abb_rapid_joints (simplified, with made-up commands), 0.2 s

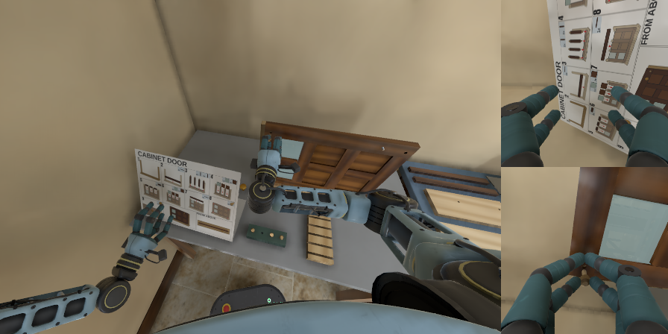R joints 44 33 -77 116 -40 -100 -104, 539 -156 1086, 92 -39 0, -7 -16 -98, 0, tips 19 -6 130, 19 7 130, -19 14 131, -19 -12 131. L joints 51 75 -121 115 89 65 -32, 412 248 936, 92 -38 0, 0 0 -100, 66, tips 18 41 131, 19 -41 131, -19 -41 131, -19 41 131. Torso joints 768. Base. Camera 129 -11 1463, 63 -10 -77, -16 -99 0
T_ROB_R: MoveAbsJ [44.4,33.4,-77.0,116.3,-40.0,-100.0,-103.6], v10, fine, tool0;
T_ROB_R: g_MoveTo 0.0;
T_ROB_R: Set_thumb [18.7,-6.2,130.2];
T_ROB_R: Set_index [18.6,7.1,130.3];
T_ROB_R: Set_middle [-18.6,13.9,131.4];
T_ROB_R: Set_ring [-18.6,-12.3,131.2];
T_ROB_L: MoveAbsJ [50.6,74.8,-120.6,114.7,89.4,65.3,-32.1], v10, fine, tool0;
T_ROB_L: g_MoveTo 66.0;
T_ROB_L: Set_thumb [18.2,41.3,131.0];
T_ROB_L: Set_index [18.6,-40.9,131.1];
T_ROB_L: Set_middle [-18.6,-40.9,130.7];
T_ROB_L: Set_ring [-18.6,41.3,131.2];
Set_torso [767.7];
Set_base [0.0,0.0,0.0];

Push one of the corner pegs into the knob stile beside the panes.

T_ROB_R: MoveAbsJ [44.7,32.7,-76.0,115.7,-38.5,-100.3,-104.1], v20, fine, tool0;
T_ROB_R: Set_thumb [18.7,-4.4,129.6];
T_ROB_R: Set_index [18.6,4.8,128.8];
T_ROB_R: Set_middle [-18.6,7.8,129.5];
T_ROB_R: Set_ring [-18.6,-6.6,129.4];
T_ROB_L: g_MoveTo 65.8;
T_ROB_L: Set_thumb [18.2,41.1,131.0];
T_ROB_L: Set_index [18.6,-40.9,131.2];
T_ROB_L: Set_middle [-18.6,-41.9,130.7];
T_ROB_L: Set_ring [-18.6,41.2,131.3];
Set_base [-0.1,0.0,0.0];
